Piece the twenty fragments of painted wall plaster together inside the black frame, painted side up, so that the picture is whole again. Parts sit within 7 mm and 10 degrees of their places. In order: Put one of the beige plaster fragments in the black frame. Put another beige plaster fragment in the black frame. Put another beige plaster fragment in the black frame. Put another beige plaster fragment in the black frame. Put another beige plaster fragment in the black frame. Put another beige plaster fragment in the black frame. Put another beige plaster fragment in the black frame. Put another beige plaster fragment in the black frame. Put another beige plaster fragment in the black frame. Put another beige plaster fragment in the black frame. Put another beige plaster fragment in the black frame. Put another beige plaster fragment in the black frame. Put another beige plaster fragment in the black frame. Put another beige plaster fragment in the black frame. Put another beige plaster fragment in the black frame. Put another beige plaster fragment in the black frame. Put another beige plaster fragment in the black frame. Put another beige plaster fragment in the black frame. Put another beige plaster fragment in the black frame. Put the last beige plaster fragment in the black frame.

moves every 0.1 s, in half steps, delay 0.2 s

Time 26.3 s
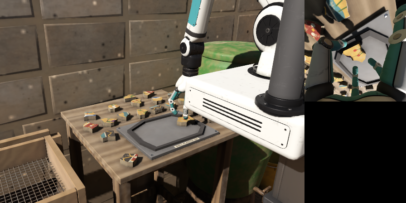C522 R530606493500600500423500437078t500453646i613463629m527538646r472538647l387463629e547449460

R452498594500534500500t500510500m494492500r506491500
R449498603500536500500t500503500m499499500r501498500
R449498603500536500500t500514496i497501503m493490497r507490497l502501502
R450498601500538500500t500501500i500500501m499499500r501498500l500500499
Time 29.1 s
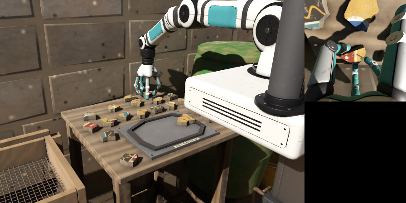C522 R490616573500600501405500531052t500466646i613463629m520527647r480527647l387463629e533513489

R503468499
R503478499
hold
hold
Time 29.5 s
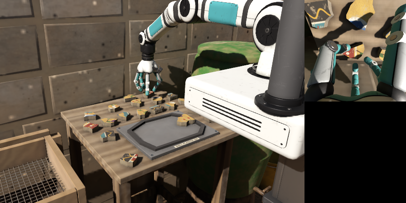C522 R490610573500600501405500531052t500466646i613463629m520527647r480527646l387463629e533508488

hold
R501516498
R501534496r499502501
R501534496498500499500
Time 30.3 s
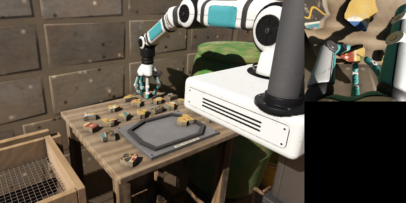C522 R490616573500600500405500531052t500466646i613463629m520527647r480528647l387463629e533514489

Rr500499500
Rt500502500m499498500r501499500
Rt500505500m497496500r503496500
Rt500508500m495493500r505494500
Rt500510500m493491500r506491500
Rt500511500m493490500r507490500
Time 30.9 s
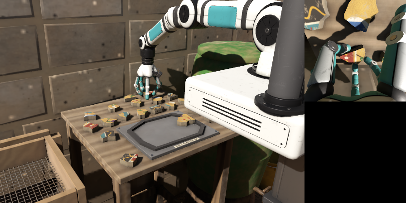C522 R490616573500600500405500531047t500469647i613463629m518525647r481526647l387463629e533514489

Rt500502498m498498498r502498498
Rt500503497i497501502l503501503
Ri496501504l504501504
R503494499i496502504l505501504
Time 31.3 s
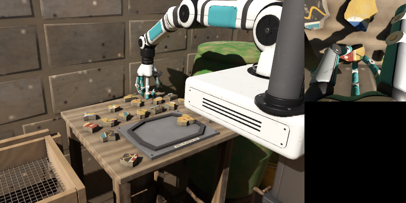C522 R490616573500600500405500531041t500472648i613463629m517522648r483523648l387463629e533514489

R503472499i494502505l504501503
R502450494500504500500t500503499i496501503l503501502
R501444477500522500500i498500501l504502503
R499456451500544500500i498501501l505502504
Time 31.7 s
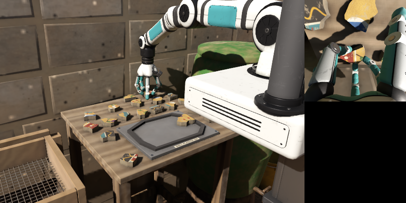C522 R490613573500600500405500531041t500472647i607465635m517523647r482524647l393465634e533509489

R499472426500566500500i497501502
R498488409500582500500
R498496403500590500500
R499498401499594502500
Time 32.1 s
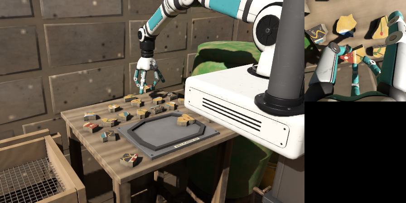C522 R489605561500600500424500564041t500472647i603466637m517523647r482524646l398467638e532488483

R501498401497594501500
R499498401498592499500
R499498401498592499500
R499498401500594500500
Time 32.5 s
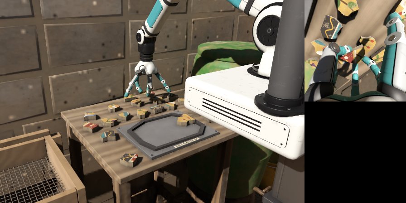C522 R488605540500600500483500599041t500472647i602467637m517523647r482524646l398467638e530474474

R500498403500594500500
R500498403499592502500
R499498405497590501500
R499498405498590499500
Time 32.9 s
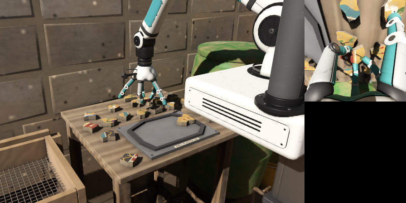C522 R487605519500600501550499587041t500472647i602467637m517523647r482524646l398467638e528464465

R499498407498588499500
R499498407500588500500
R500498410500588500500
R500498410499586502500
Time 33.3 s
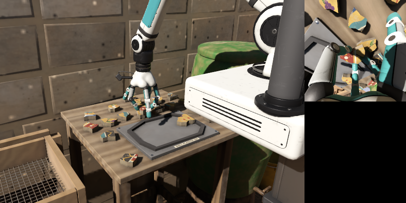C522 R486605498500600500593500537041t500472647i602467637m517523647r482524646l398467638e526457456

R501500420499576502500
R500504435498562499500
R500504460498540499500
R501500484
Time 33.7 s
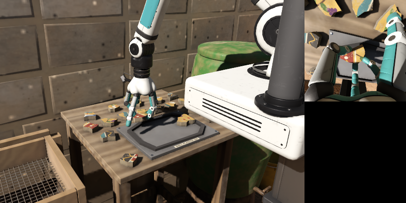C522 R486606480500600501598500478041t500472647i602467637m517523647r482524646l398467638e524454448

hold
hold
R504504499500504500500
R505510497500506500500
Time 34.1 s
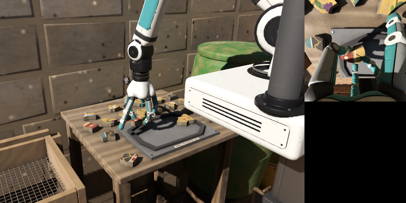C522 R485606476500600500594500466041t500472647i602467637m517523647r482524646l398467638e524454447

R505512497
R503514499
R503518499
R503522499
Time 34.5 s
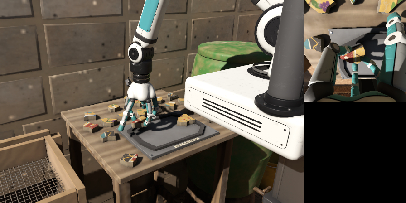C522 R486609476500600500593500464041t500472647i602467637m517523647r482524646l398467638e522455448

R504514499
hold
hold
hold
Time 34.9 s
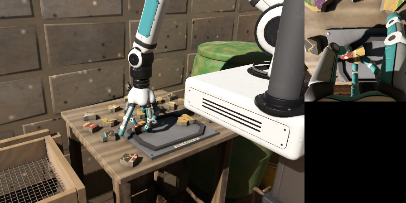C522 R486613476501600500593499464041t500472647i602467637m517523647r482524646l398467638e521458449

R502500501m498499500r501499500
Rt500501500m499500500
Rt500499500m501500500r500501500
Rm501500500
R503496499t500499500m501501500r499501500
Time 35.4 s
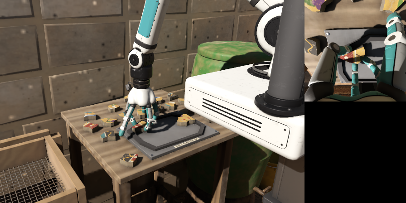C522 R486613476501600500593499464042t500472647i602467637m517524647r482524647l398467638e520458450

R503492499t500499500r499501500
R503480499t500497500m502503500r498502500
R503468503t500496500i502499498l497499498
R512468527499498502500i506498495r499501500l493498495
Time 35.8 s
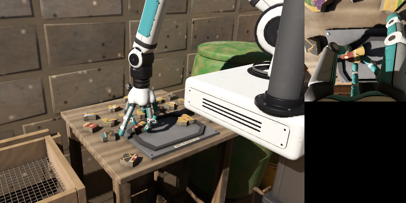C522 R486612476501600500593499464045t500470647i602467637m518524647r481526647l398467638e521456449

R524474556500496500500i508498494l492497493
R535486587500492500500l493498494
R543494607500490500500i505499496
R546498616500490500500
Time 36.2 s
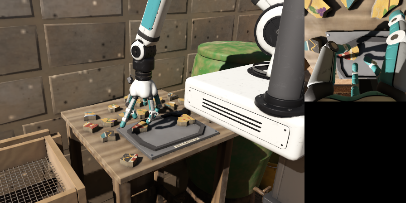C522 R489606484500600500594500466051t500467647i609465633m520527647r480527647l392465633e527455453

R546498616502490501500i502499498l496499496
R544498615502490501500
R544498615503490499500l496498496
R547498614501490498500
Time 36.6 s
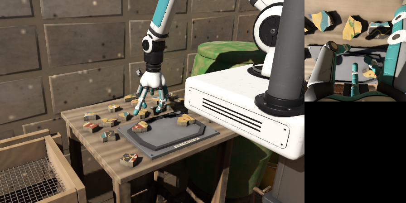C522 R498606509500600500596500474051t500467647i612464630m520527647r480527647l390465632e534459465

R547498614500490500500
R546498616502488501500l498499498
R546498616502488501500
R544498615502490501500
